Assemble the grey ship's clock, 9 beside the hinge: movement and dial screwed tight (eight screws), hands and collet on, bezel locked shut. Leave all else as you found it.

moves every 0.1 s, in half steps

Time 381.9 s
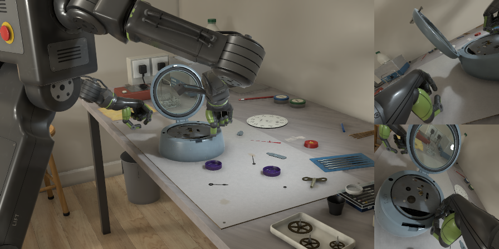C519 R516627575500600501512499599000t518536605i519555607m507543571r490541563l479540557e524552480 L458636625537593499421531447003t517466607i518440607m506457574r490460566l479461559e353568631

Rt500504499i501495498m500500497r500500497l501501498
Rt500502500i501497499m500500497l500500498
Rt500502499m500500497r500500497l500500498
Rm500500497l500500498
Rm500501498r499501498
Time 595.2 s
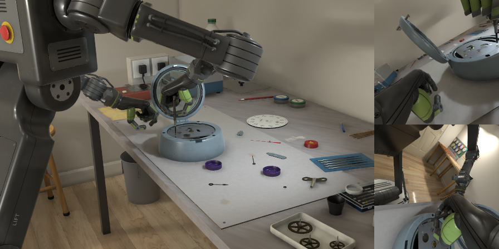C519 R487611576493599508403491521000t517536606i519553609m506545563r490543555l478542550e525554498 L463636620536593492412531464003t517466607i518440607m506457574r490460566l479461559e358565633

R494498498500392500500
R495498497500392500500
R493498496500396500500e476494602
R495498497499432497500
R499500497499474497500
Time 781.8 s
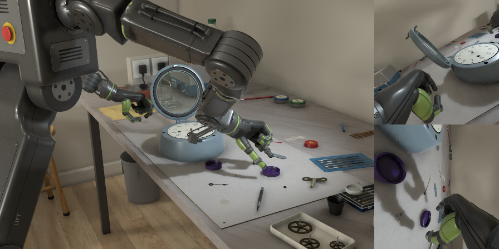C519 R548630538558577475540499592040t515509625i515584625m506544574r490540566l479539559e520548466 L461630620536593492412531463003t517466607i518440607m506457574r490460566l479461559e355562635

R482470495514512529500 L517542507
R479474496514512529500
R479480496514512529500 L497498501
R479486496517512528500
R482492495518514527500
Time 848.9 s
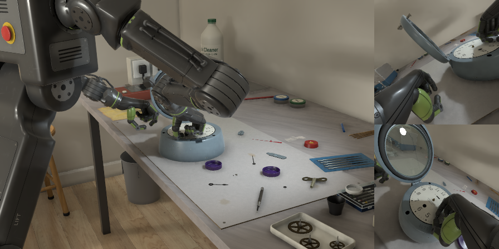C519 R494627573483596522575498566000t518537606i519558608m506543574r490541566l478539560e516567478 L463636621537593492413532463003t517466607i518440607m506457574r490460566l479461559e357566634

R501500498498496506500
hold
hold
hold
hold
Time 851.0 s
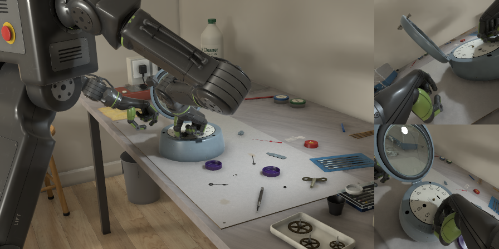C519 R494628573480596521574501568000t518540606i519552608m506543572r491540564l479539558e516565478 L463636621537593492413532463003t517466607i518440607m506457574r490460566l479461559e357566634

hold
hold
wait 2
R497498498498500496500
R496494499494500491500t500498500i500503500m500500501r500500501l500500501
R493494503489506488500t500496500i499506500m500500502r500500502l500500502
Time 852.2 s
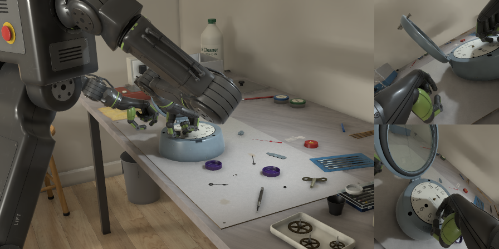C519 R492627574497600506581499558002t518535606i518559608m506543574r491540565l479539560e513575490 L463636621537593492413532463003t517466607i518440607m506457574r490460566l479461559e357566634

hold
hold
hold
hold
R500498500
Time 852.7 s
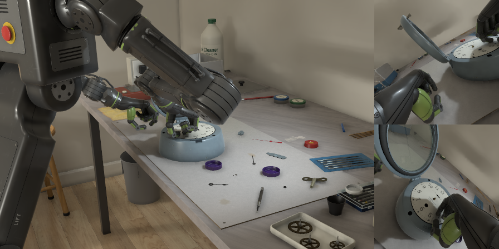C519 R492627574497600506581499558002t518535606i518559608m506543574r491540565l479539560e513575490 L463636621537593492413532463003t517466607i518440607m506457574r490460566l479461559e357566634

hold
hold
hold
hold
hold
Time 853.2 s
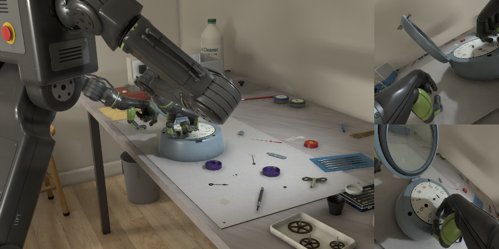C519 R492627574497600506581499558002t518535606i518559608m506543574r491540565l479539560e513575490 L463636621537593492413532463003t517466607i518440607m506457574r490460566l479461559e357566634

hold
hold
hold
hold
hold
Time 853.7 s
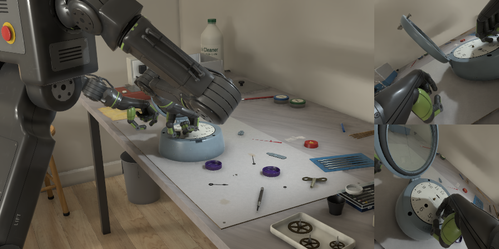C519 R492627574497600506581499558002t518535606i518559608m506543574r491540565l479539560e513575490 L463636621537593492413532463003t517466607i518440607m506457574r490460566l479461559e357566634

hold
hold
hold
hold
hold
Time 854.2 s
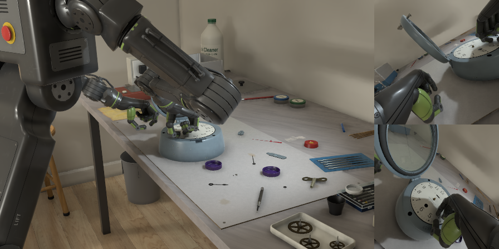C519 R492627574497600506581499558002t518535606i518559608m506543574r491540565l479539560e513575490 L463636621537593492413532463003t517466607i518440607m506457574r490460566l479461559e357566634

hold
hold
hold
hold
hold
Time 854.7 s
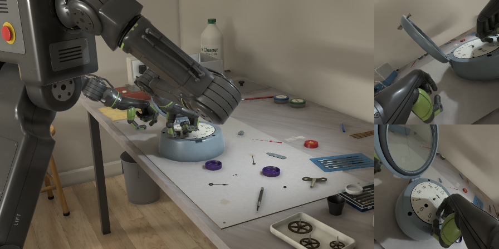C519 R492627574497600506581499558002t518535606i518559608m506543574r491540565l479539560e513575490 L463636621537593492413532463003t517466607i518440607m506457574r490460566l479461559e357566634

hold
R498496499499484497500
R498496499499470497500e521474487
R498496499501464498500
R498496499501464498500
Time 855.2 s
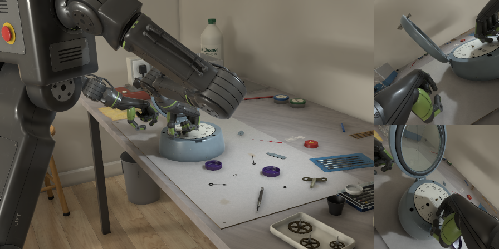C519 R492626574498600505570498572002t518535606i518559608m506543574r491540565l479539560e516571488 L463636621537593492413532463003t517466607i518440607m506457574r490460566l479461559e357566634

R496496499498464499500
R493496500498464499500
R493496500501464498500
R493498500501466498500
R494498501501466498500
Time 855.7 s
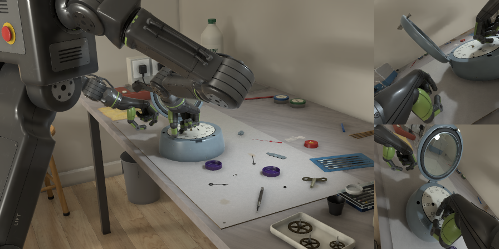C519 R491626574498600504542497591002t518535606i518559608m506543574r491540565l479539560e519564484 L463636621537593492413532463003t517466607i518440607m506457574r490460566l479461559e357566634

R496498499499464497500
R494498501498464499500
R493498500500464500500
R493496500501464498500e514472504
R494496498499466497500
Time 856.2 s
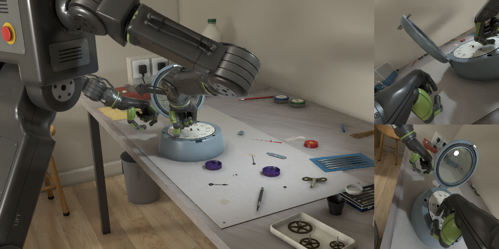C519 R489626574499600503508498600002t518535606i518559608m506543574r491540565l479539560e523558484 L463636621537593492413532463003t517466607i518440607m506457574r490460566l479461559e357566634

R494498501498466499500
R493500500498466499500
R496498499501478498500
hold
hold
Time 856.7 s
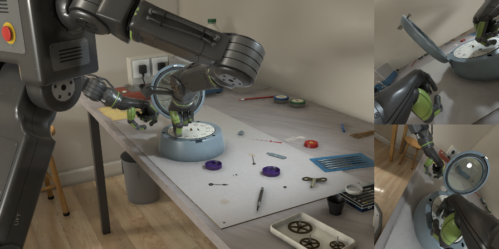C519 R489626575500600502486498599002t518535606i518559608m506543574r491540565l479539560e525553485 L463636621537593492413532463003t517466607i518440607m506457574r490460566l479461559e357566634

hold
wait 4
R500498500t500501500i500499500m500500499
R501500503500498500500m500500498r500500499l500500499
R502500504500496500500m500500499r499500500
R502500504500496500500t500501500r500500499
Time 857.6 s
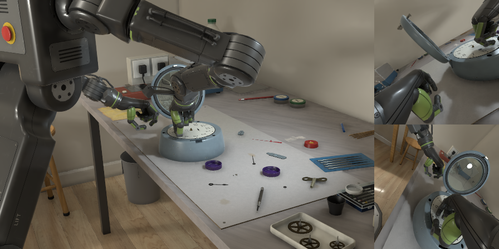C519 R489626575500600502484498599000t518535606i518558608m506543573r490540565l478539559e525553486 L463636621537593492413532463003t517466607i518440607m506457574r490460566l479461559e357566634

R502502504500496500500m500500499r500500499l500500499
R501502503500496500500
Rr500500499
R498500499m500500502r500500502l500500501
hold
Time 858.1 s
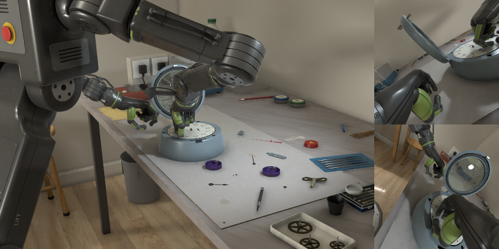C519 R490627576500600502482498598000t518536606i518558608m507543573r490540565l478539559e525553487 L463636621537593492413532463003t517466607i518440607m506457574r490460566l479461559e357566634

R498500499
Rl501500501
hold
hold
hold
hold
hold
R498500499
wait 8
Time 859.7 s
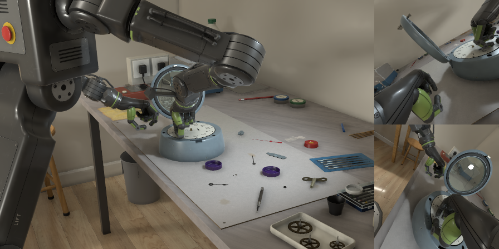C519 R490628576500600502482498598000t518536606i518558608m507543574r490540566l479539560e525553487 L463636621537593492413532463003t517466607i518440607m506457574r490460566l479461559e357566634

R498500499
hold
hold
hold
Rt500504500i501496500
hold
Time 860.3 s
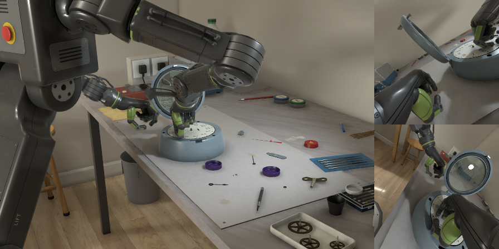C519 R490628576500600502482498598000t518537606i519557608m507543574r490540566l479539560e525553487 L463636621537593492413532463003t517466607i518440607m506457574r490460566l479461559e357566634

Ri500496500
Rt500503500i500496500
Rt500503500
Rt500499500i500500501
Rt500500499i500499499m500500499r500500499l500500499
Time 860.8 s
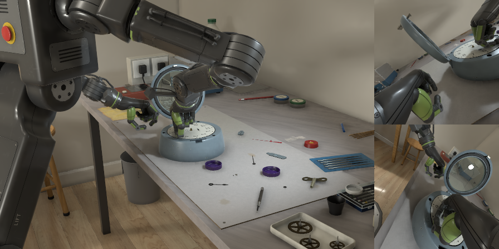C519 R490628576500600502482498598000t518540607i519553608m507543574r490540566l479539560e525553487 L463636621537593492413532463003t517466607i518440607m506457574r490460566l479461559e357566634

Rt500501499i500498499m500500498r500500498l500500498
Rm500500497r500500497l500500498
Rl500500498
hold
Rm500500499
Rr500501499
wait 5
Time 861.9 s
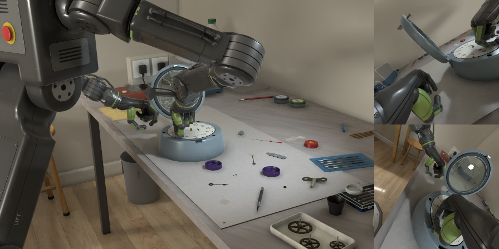C519 R490628576500600502482498598000t518540606i519553607m507544571r490541562l479539557e525553487 L463636621537593492413532463003t517466607i518440607m506457574r490460566l479461559e357566634

R498496499
hold
R500494500500502500500
R498494499500514500500
R498496499500526500500
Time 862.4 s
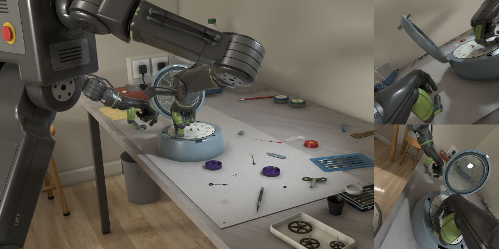C519 R490627576500600502486498599000t517540606i519553608m507544571r490541562l479539557e525554486 L463636621537593492412532463003t517466607i518440607m506457574r490460566l479461559e357566634

R497496498501532503500
R498496499501536503500
R498496499500536500500
R498496499500536500500
R498494499502536501500
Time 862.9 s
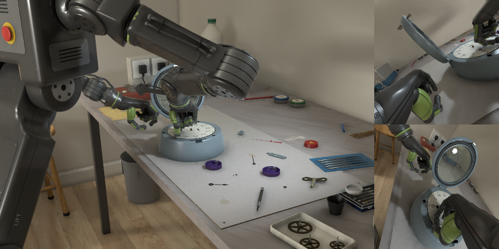C519 R490626576499600502519498598000t517540606i519553608m507544571r490541562l479539557e521560485 L463636621537593492413532463003t517466607i518440607m506457574r490460566l479461559e357566634

R498496499500536500500e489522509
R498496499500536500500
R498496499500534500500
R499498497500522500500
R498498499
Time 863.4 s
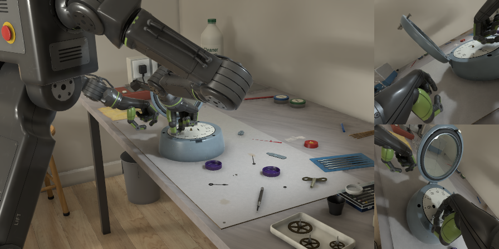C519 R490626576499600503547498588000t517540606i519553608m507544571r490541562l479539557e518566487 L463636621537593492413532463003t517466607i518440607m506457574r490460566l479461559e357566634

R498498499
hold
hold
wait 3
R498490499501500503500
R501484496501502503500
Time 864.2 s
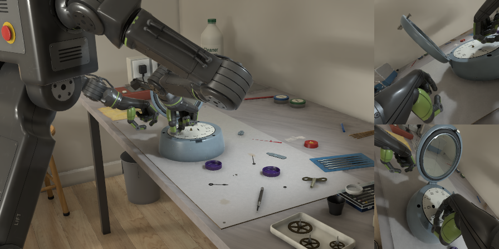C519 R490625576498600503548498588000t517540606i519553608m507544571r490541562l479539557e518566487 L463636621537593492413532463003t517466607i518440607m506457574r490460566l479461559e357566634

R513482480502508501500
R527484463502516501500
R538490451502524501500
R545496443500528500500
R549496441500528500500e507460454
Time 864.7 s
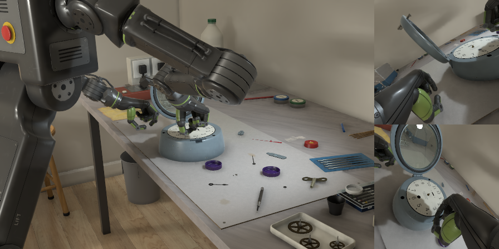C519 R499622564498600505564498577000t517540606i519553608m507544571r490541562l479539557e519560477 L463636621537593492413532463003t517466607i518440607m506457574r490460566l479461559e357566633

R549498441500528500500
R548500443500526500500
R546506442498526499500
R545514443498524499500
R544522445498522499500
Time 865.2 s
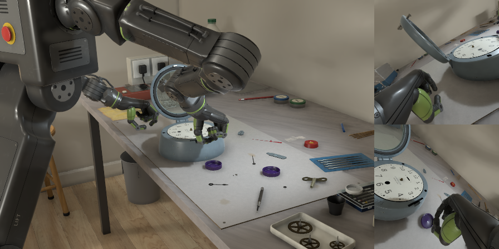C519 R513625548499600505580498560000t517540606i519553608m507544571r490541562l479539557e519549465 L463636621537593492413532463003t517466607i518440607m506457574r490460566l479461559e357566634

R543526447498520499500
R543528447498520499500
R543526447498522499500
R541526446498522499500
R541528446498520499500
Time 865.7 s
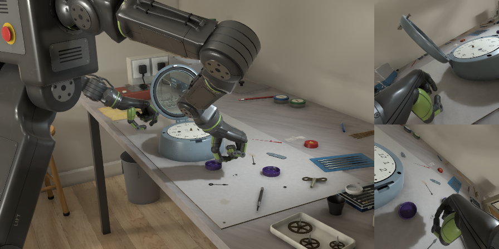C519 R525633534500600504590498543000t517540606i519553608m507544571r490541562l479539557e518543459 L463636621537593492412532463003t517466607i518440607m506457574r490460566l479461559e357566634

R542528448498520499500
R530526462498516499500
R519528474500510500500
R508528488500504500500
R501522496
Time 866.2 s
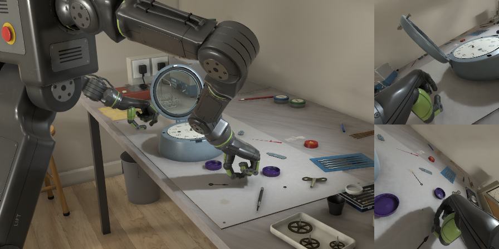C519 R531641526500600503594498533000t517540606i519553608m507544571r490541562l479539557e517543458 L463636621537593492412532463003t517466607i518440607m506457574r490460566l479461559e357566634

R496512499
hold
hold
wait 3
R499496502
hold
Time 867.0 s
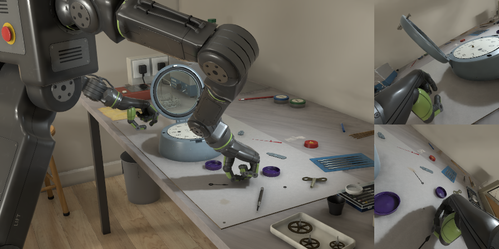C519 R531642526501600503594498533000t517540606i519553608m507544571r490541562l479539557e517545459 L463636621537593492412532463003t517466607i518440607m506457574r490460566l479461559e357566634

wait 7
R498500499
hold
hold
hold
hold
R497498501
hold
hold
R498500499
hold
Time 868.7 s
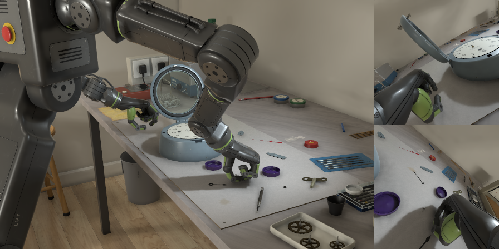C519 R531642526501600503594498533000t517540606i519553608m507544571r490541562l479539557e517545459 L463636621537593492412532463003t517466607i518440607m506457574r490460566l479461559e357566634

hold
hold
R497498501
hold
hold
R498498499
hold
hold
hold
R497498501
hold
hold
R498498499
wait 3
Rt500501500i500501500m500500502r500499502l500500501
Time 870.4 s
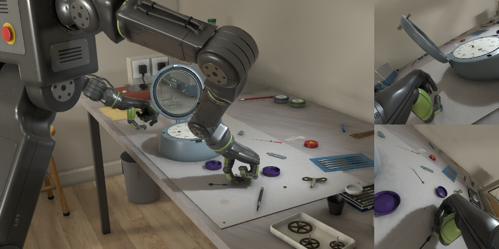C519 R531643526501600503594498533000t517540606i519553608m507544571r490541562l479539557e517546459 L463636621537593492412532463003t517466607i518440607m506457574r490460566l479461559e357566634

Rt500499500r500500502l500500502
Rt500495500i499507500m500500502
Ri499506500m499500502r500500502
Rl500500501
hold
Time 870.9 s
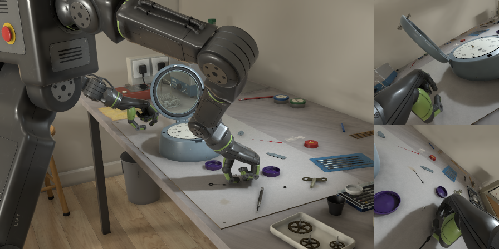C519 R531643526501600503594498533002t517535606i518559608m506543574r491541566l478539559e517546459 L463636621537593492412532463003t517466607i518440607m506457574r490460566l479461559e357566634

hold
hold
R497494501
R497492501
R497490501
